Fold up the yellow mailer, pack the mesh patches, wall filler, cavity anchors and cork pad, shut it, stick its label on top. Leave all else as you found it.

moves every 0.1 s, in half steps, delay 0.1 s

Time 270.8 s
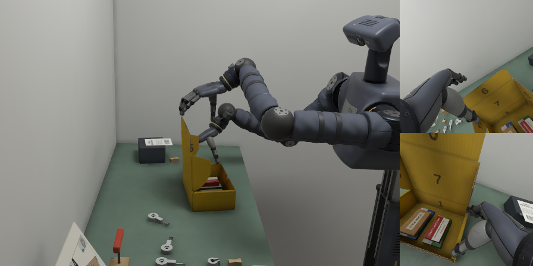C520 R514682667507590458401502488096t518490624i523602626m504601625r488602621l473600604e605669712 L506621627476597498597525508094t515508624i521400626m504397626r488398622l472398604e560602554

Rt497506501i498498500 L491504499
Rt497504501 L488506500
Rt497505501 L487508502
Rt497504501
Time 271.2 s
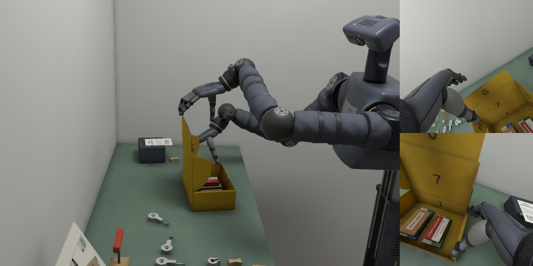C520 R514682667507590458401502488095t519490624i523601626m504601625r488602621l473600604e605669712 L505621627476597498597525508094t515508624i521400626m504397626r488398622l472398604e560602554

Rm500501500
Rt497508502i498499500m501500500
Rt497507502
Rt497505501i497500500 L487504499501500498500t500493500i500502499m500506500r500506500l500502501
Rm499501500 L467508496500500496500t500488500i500507499m500511500r500511500l500506503
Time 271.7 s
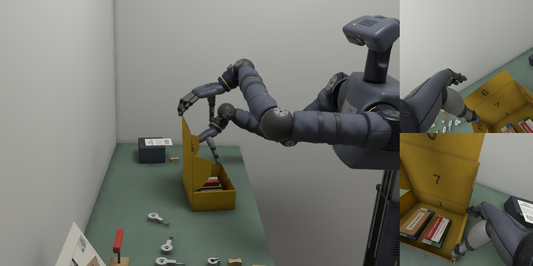C520 R514682667507590458401502488096t518489624i523600626m505601625r488602621l473600604e604669712 L505621627476597498597525508094t515508624i521400626m504397626r488398622l472398604e560602555

Rt497507502i497499500m499500500 L447512491501500494500t500489500m500511500r500511500
Rt497509502i498497500 L427514488501500494500t500490500i500505499m500511500r500511500l500505503
Rt497507502i498498500 L421516487500500493500t500488500i501508499m500512500r500511500l500506503
Rt497506501 L427524488501500491500t500488500i500511500m500512500r500511500l500508503
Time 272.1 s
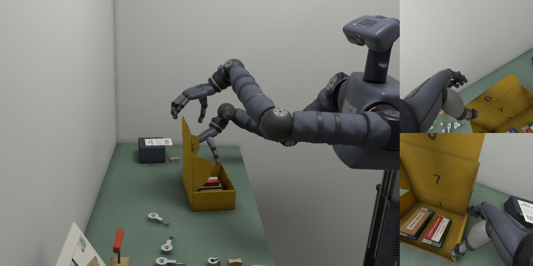C520 R514682667507590458401502487096t519490624i523601626m504601625r488602621l473600604e604669712 L496623626479598498597521509072t515495625i521408626m504410626r488410622l472404606e560603556

Rt497505501i498500500 L447534491502500489500t500491500i500510500m500507500r500505500l500511502
Rt497508502i497498500 L476548497502500489500t500498500i500505500m500505500r500505500l500512501e499514509
Rt497510502m500499500 L503550502501500487500t500498500i500505500m500504500l500506500e499516502
Rt496508502 L525536506500500484500t500500499i500501500m500501500l500504500e499510497
